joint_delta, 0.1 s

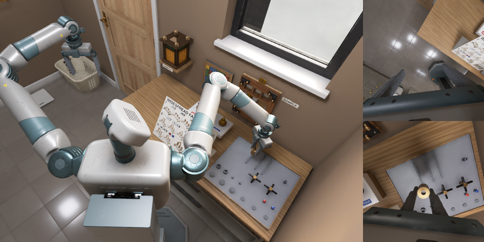R joints 97 11 113 109 91 65 134, 371 -635 155, 0 -1 -100, -95 -30 1, 38. L joints 129 44 -112 89 -63 98 -139, 606 322 514, 0 0 -100, 0 -100 0, 128. Torso joints 823. Base. Camera -328 -185 1279, 63 -1 -78, 2 -100 2

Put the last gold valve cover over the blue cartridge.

R513426502479476506528462 L500501500501500500500500 B500500500
